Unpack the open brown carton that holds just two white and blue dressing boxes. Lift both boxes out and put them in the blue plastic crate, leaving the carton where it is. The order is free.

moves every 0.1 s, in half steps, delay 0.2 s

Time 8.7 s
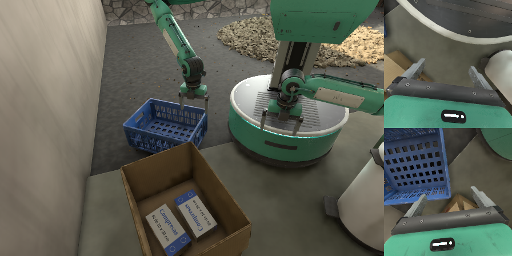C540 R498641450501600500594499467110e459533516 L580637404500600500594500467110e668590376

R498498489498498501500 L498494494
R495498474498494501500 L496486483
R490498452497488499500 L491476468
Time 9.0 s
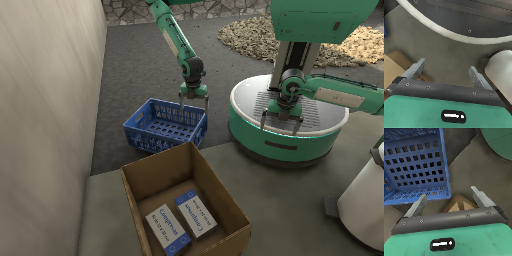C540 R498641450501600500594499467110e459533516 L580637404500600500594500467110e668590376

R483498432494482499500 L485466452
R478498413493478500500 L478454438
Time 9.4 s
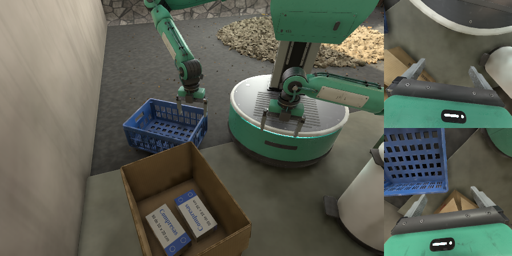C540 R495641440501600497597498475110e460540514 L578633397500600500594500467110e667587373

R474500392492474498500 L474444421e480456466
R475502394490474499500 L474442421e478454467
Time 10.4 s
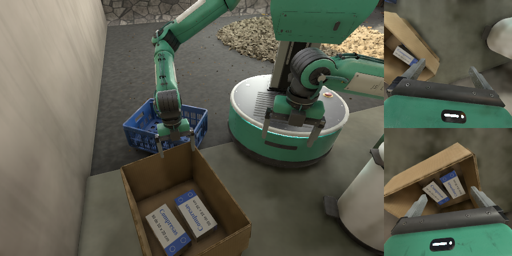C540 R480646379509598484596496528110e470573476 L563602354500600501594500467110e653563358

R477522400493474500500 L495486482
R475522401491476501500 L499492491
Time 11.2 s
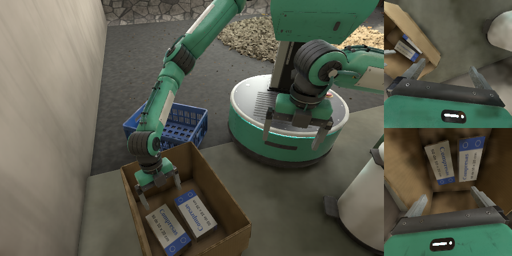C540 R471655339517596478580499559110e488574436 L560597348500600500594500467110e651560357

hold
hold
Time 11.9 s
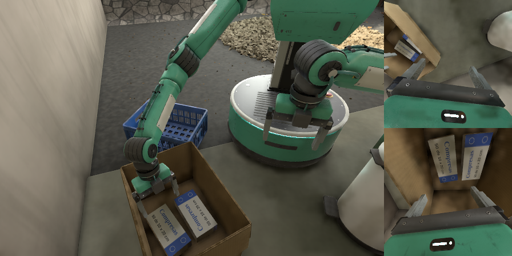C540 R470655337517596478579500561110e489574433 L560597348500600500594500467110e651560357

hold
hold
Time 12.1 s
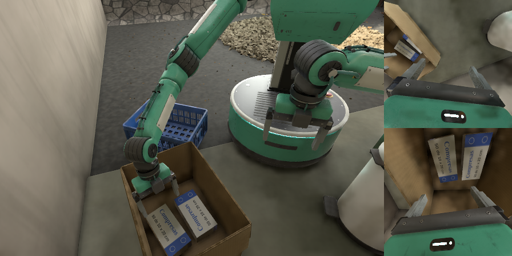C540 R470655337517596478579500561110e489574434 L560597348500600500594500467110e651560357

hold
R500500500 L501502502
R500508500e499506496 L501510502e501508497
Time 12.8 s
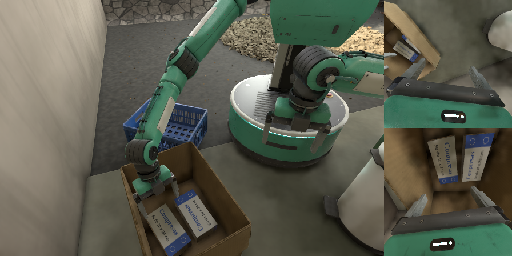C540 R470659337517596478579500561110e488576434 L560601348500600500594500467110e651563356

R501550502e509546492 L502552499e499550503
R501544502e507544496 L500544500e499546503
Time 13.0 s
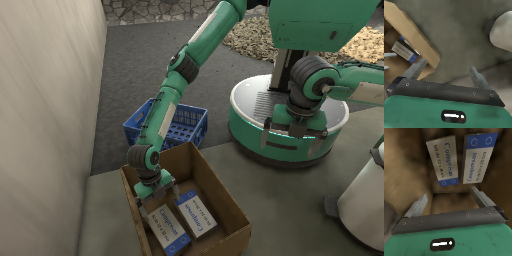C540 R470665337517596478579500561110e488581434 L561607348500600500594500467110e651567356

R500538500e503542498 L501538502e498542501
R500538500e503544498 L501540502e500544500
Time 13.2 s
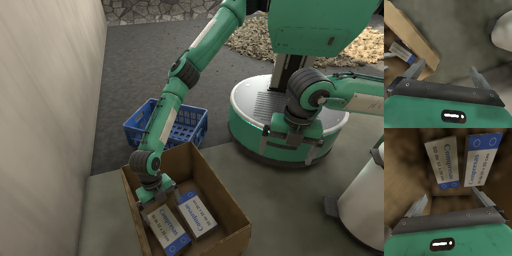C540 R470672337517596478579500561110e489588433 L561614348500600500594500467110e651575357

R501542502e505544497 L500544500e498546501
R501540502e505544497 L500542500e498544501
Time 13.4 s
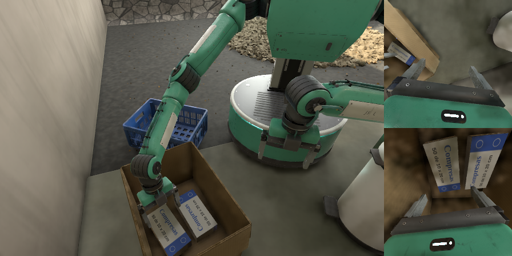C540 R470676337517596478579500561110e489593433 L561619348500600500594500467110e652580356

R500540500e505542497 L501540502e500542500
R502538499e502542496 L503540501e500542500
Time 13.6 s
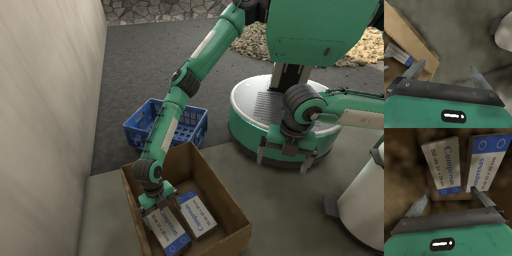C540 R470680337517596478579500561110e489596433 L560623348500600500594500467110e651583357

R503538501e502544499 L502540499e500544500
R501540502e502544499 L500540500e498546501
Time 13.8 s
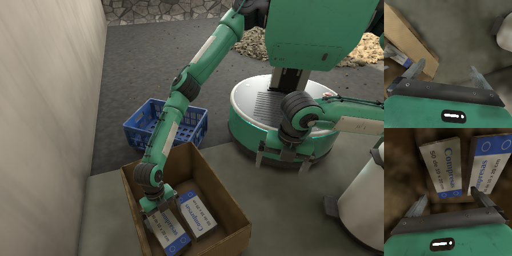C540 R470685337517596478579500561110e489600433 L561627348500600500594500467110e651587356

R498538501e502544499 L501538502e498544501
R500526500e497540502 L501530502e499538498
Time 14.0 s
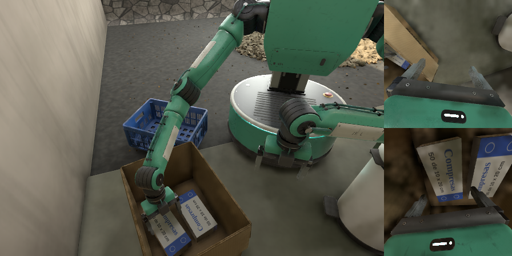C540 R470690337517596478579500561110e489605433 L561632348500600500594500467110e652592356

R501514502e497526502 L500516500e500522500
hold
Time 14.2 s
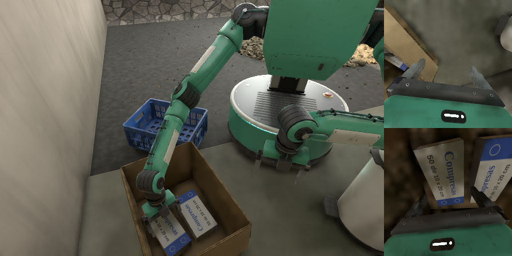C540 R470694337517596478579500561110e489610433 L561636348500600500594500467110e651597356

hold
R502498499
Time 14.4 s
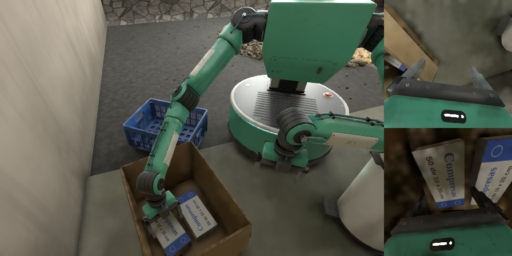C540 R470695338517596478579500561110e488613434 L560637348500600500594500467110e651600356

hold
hold
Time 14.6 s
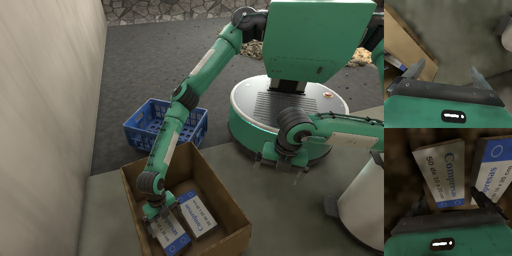C540 R470695338517596478579500561110e488613434 L560637348500600500594500467110e651600356

R501504497
R502514496
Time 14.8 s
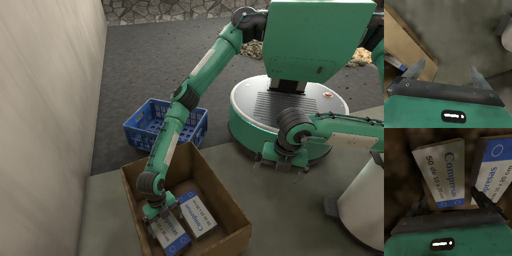C540 R470695337517596478579500561110e488613434 L560638348500600500594500467110e651600356

R504524495
R504530495
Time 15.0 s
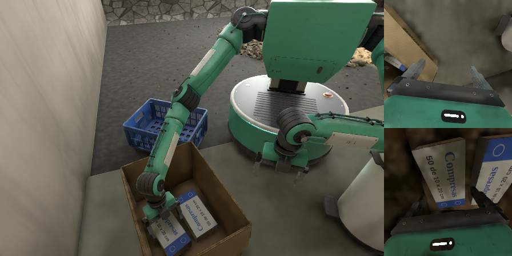C540 R470697337517596478579500561110e489613433 L560638348500600500594500467110e651600356

R502532496
R501530502
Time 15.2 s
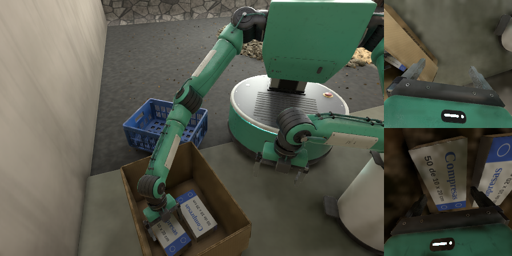C540 R471700336517596478579500561110e491614431 L560638348500600500594500467110e651600356

R501522502498502501500
R501514502
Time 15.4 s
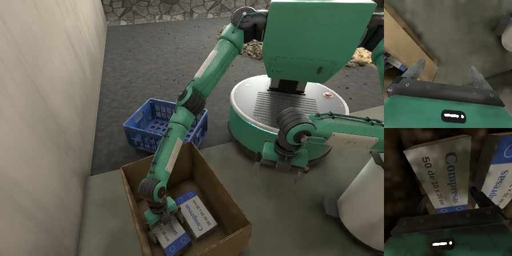C540 R471705336517596478579500561110e496614426 L560638348500600500594500467110e651600356

hold
hold
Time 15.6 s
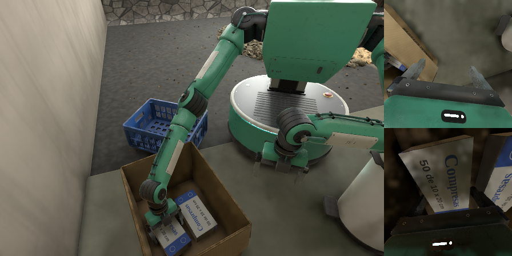C540 R471706336517596478580500560110e496614426 L560638348500600500594500467110e651600356

hold
hold
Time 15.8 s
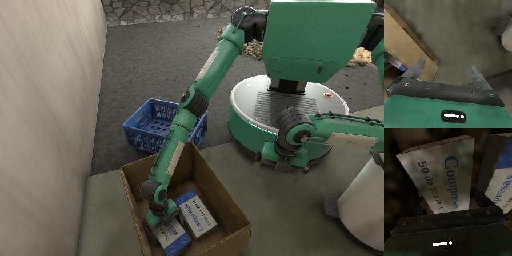C540 R471707336517596477580500560110e497614425 L560638348500600500594500467110e651600356

R501498502500500500497
hold
R500496500500500500497
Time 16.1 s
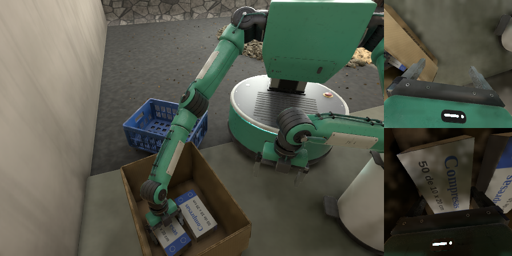C540 R471707336516596478580500560110e497614425 L560638348500600500594500467110e651600356

hold
R501496502500500500497
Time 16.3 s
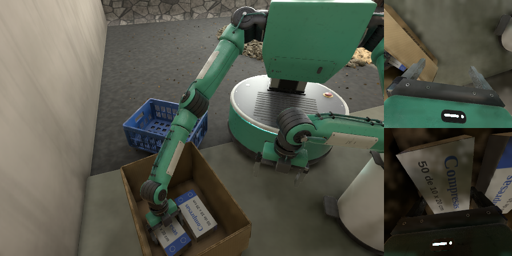C540 R471707336517596478580500560104e497614425 L560638348500600500594500467110e651600356

hold
R501496502500500500497
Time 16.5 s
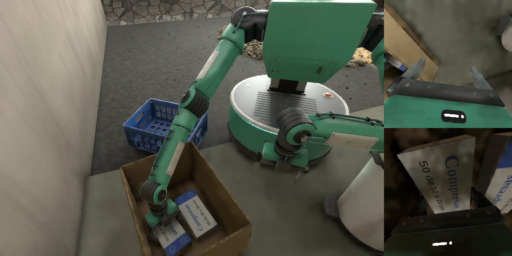C540 R471707336517596478580500560101e498614424 L560638348500600500594500467110e651600356

hold
R501496502500500500497
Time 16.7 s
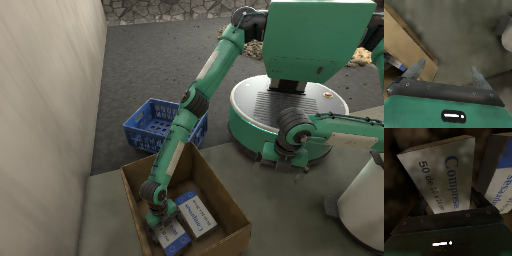C540 R471707336517596478580500560098e498614424 L560638348500600500594500467110e651600356

hold
R501496502499500503497
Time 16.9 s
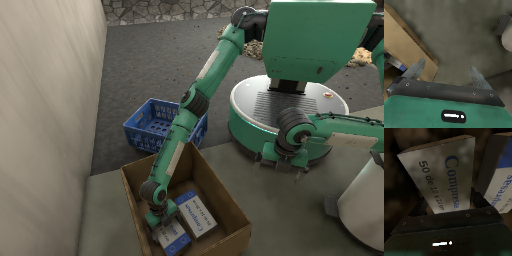C540 R471707336517596478580500560096e498613424 L560638348500600500594500467110e651600356

hold
R501498502500500500500
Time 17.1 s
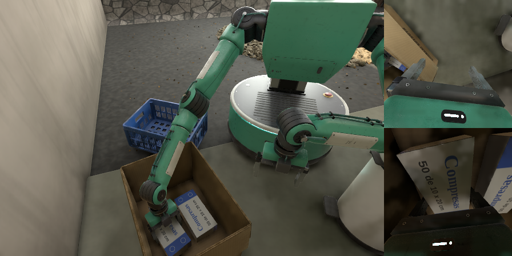C540 R471707336517596478580500560095e498613424 L560638348500600500594500467110e651600356

hold
hold
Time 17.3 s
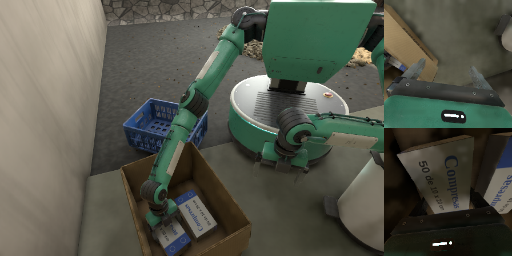C540 R471707336517596478580500560095e498614424 L560638348500600500594500467110e651600356

R501486502
R501472502
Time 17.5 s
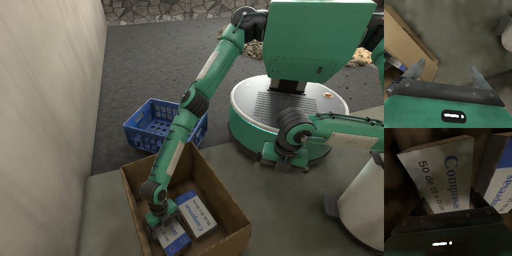C540 R471707336517596478580500560095e498614424 L560638348500600500594500467110e651600356

R501452502
R504434502
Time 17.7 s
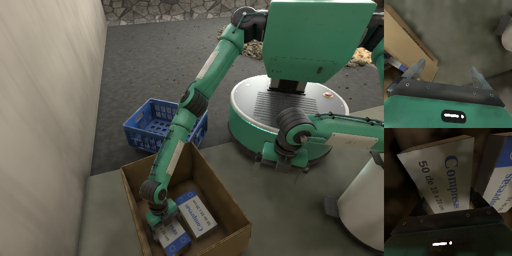C540 R471705336517596478580500560095e497614425 L560638348500600500594500467110e651600356

R504418502
R504404502
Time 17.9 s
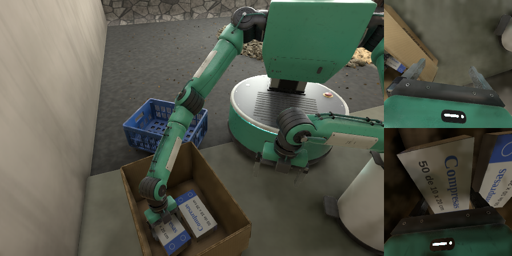C540 R471698336516596478580500560095e490614432 L560638348500600500594500467110e651600356

R504396502e457472529
R504392502
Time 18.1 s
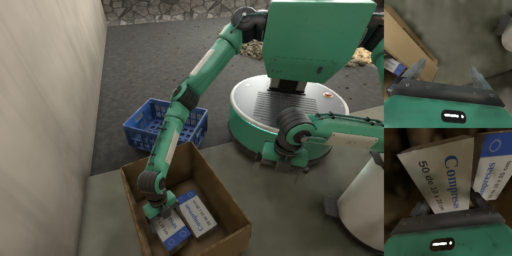C540 R471690336516596478580500560095e488613434 L560638348500600500594500467110e651600356

R506390501
R506392501
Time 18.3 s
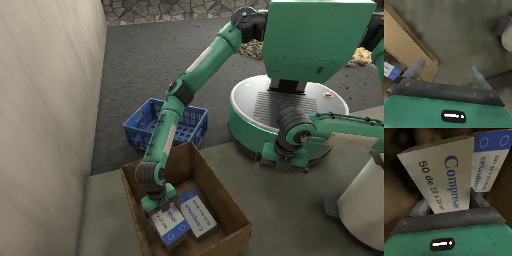C540 R472679337516596478580501560095e483611438 L560638348500600500594500467110e651600356

R506392501
R504390502
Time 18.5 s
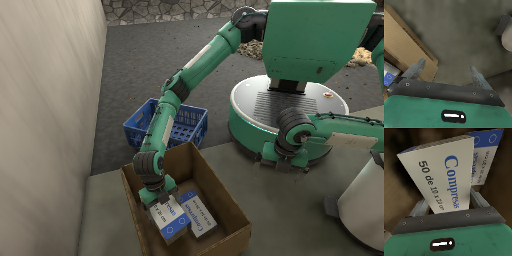C540 R472664337516596478580501560095e477605441 L560638348500600500594500467110e651600356

R506392508500502500500
R505396518500504500500e473464518
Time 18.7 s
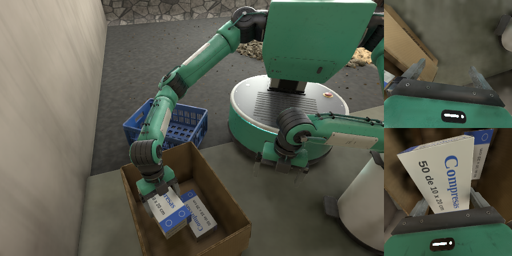C540 R473652337516596478580500560095e475602442 L560638348500600500594500467110e651600356

R504416545500510500500
R501438574500516500500
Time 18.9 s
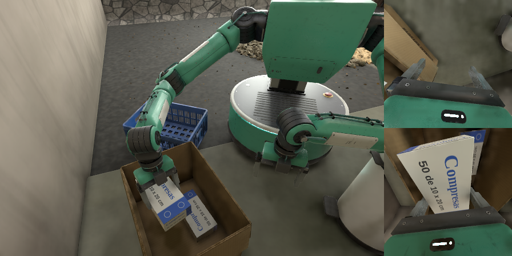C540 R473644338516596477580501559095e473600443 L560638348500600500594500467110e651600356

R500466594499520498500
R500486601499522498500
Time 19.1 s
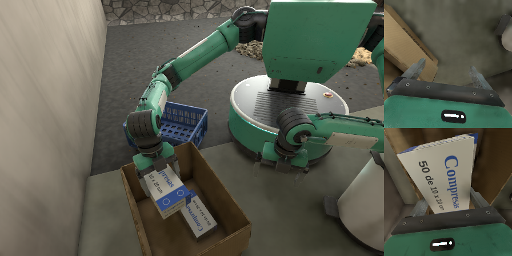C540 R473635345514596477583501555095e469596448 L560638348500600500594500467110e651600356

R499500607502524499500
R499502607502524499500
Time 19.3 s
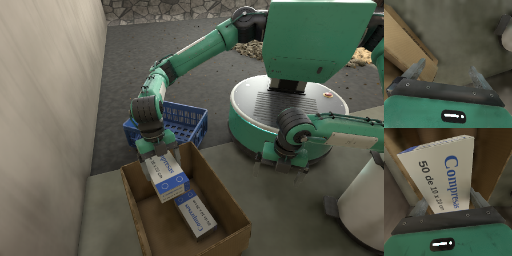C540 R473633358512596475589501547095e463595464 L560638348500600500594500467110e651600356

R499500607500524500500
R499500607500524500500 L501498502
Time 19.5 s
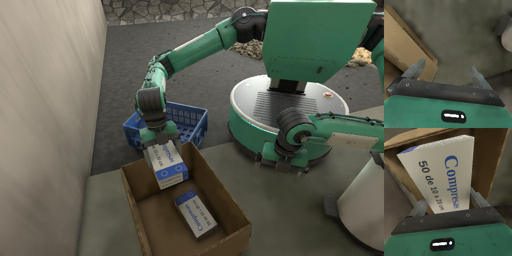C540 R473633367510596474592501540095e462595470 L561638348500600500594500467110e651600356

R497502608499524498500
R497502608499526498500
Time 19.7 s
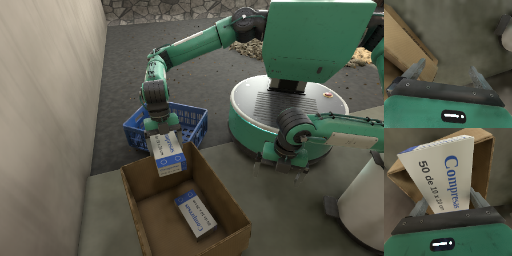C540 R473633379508596473595501531095e459591482 L560638348500600500594500467110e651600356

R499500607502526499500
R499498607502524499500
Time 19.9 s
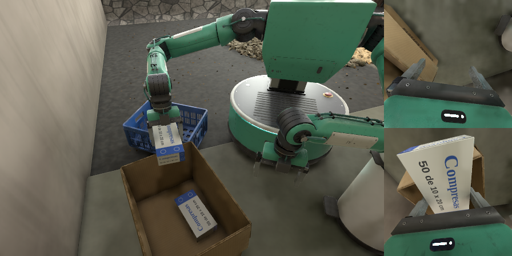C540 R473633391506596472598501522095e457584495 L561638348500600500594500467110e651600356

R497500608500522500500
R497502608500524500500
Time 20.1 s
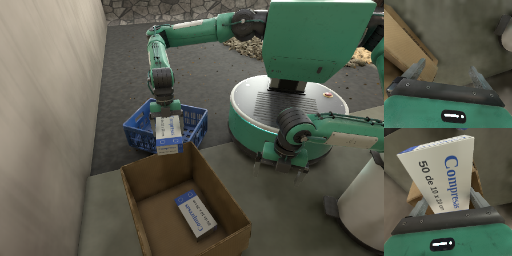C540 R472634402503596472599501512095e456573507 L561638348500600500594500467110e651600356

R498510605500524500500e530368545
R499520604500522500500e533396536
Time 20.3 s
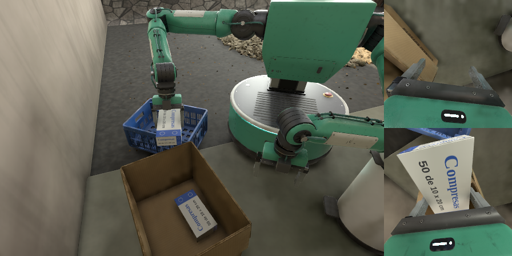C540 R472634414500596472600501503095e458556516 L561638348500600500594500467110e651600356

R499532599500522500500
R498544595502520499500
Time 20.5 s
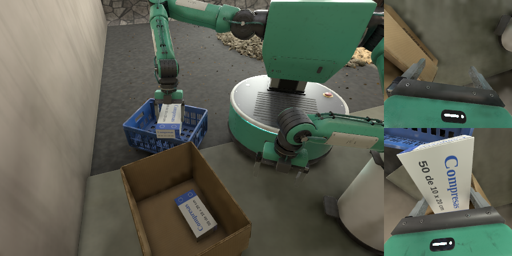C540 R472637428497596471600501492095e463535523 L561638348500600500594500467110e651600356

R498554590502520499500
R498556588500520500500
